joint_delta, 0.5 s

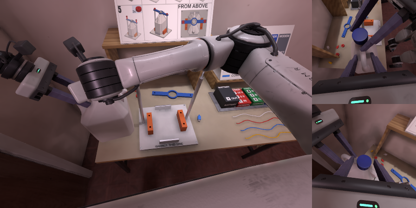R joints 91 6 -90 108 -138 81 82, 498 125 311, 70 31 -65, 40 -91 0, 75. L joints 77 58 -71 96 -69 76 -51, 487 186 274, 4 -58 -82, -100 -7 0, 50. Torso joints 370. Base. Head -11 52. Camera 144 -15 613, 61 -12 -78, -20 -98 0

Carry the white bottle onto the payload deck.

R500502500502500500500447 L500500500501500500500460 B500500500
